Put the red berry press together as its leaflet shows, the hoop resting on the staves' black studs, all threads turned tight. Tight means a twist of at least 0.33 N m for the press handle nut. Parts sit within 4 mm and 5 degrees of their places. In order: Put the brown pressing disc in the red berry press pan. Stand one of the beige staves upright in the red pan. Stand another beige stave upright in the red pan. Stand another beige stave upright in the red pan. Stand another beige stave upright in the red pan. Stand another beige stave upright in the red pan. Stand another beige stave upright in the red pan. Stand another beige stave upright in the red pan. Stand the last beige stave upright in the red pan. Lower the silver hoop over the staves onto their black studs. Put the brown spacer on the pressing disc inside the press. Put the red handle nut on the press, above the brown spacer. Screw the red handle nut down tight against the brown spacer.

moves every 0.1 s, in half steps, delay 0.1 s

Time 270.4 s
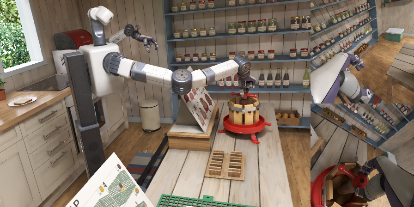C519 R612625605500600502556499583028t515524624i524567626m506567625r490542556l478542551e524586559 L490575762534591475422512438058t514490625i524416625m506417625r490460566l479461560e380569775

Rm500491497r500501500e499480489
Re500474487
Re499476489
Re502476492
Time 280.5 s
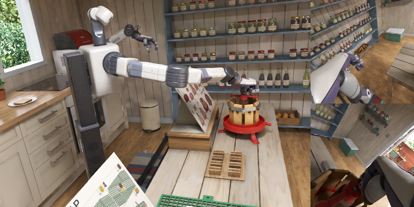C519 R621628600532594508591467525000t521544580i517547624m506544574r490540566l478539560e519575544 L490575763534591475422512438058t514490625i524416625m506417625r490460566l479461560e380569775

R433502454
R455498482
hold
Ri500498499
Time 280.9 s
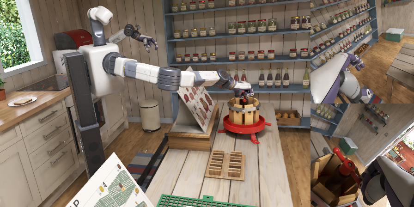C519 R611629591532594509591467525000t521544581i517550625m506544574r490540566l478539560e509574532 L489574762534591475422512438058t514490625i524416625m506417625r490460566l479461560e380569775

hold
R501502498i500498499
R496500499
R469500511i500498500
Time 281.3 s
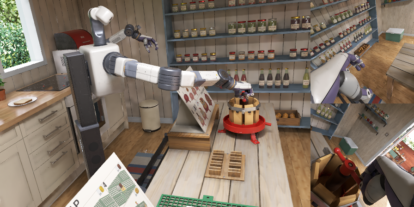C519 R611629592532594509591467525000t521544581i517548624m506544574r490540566l478539560e509574532 L490575762534591475422512438058t514490625i524416625m506417625r490460566l479461560e380569775

R438500529
R434500557i501496499
R451502581i500498499
R492502592i500499499
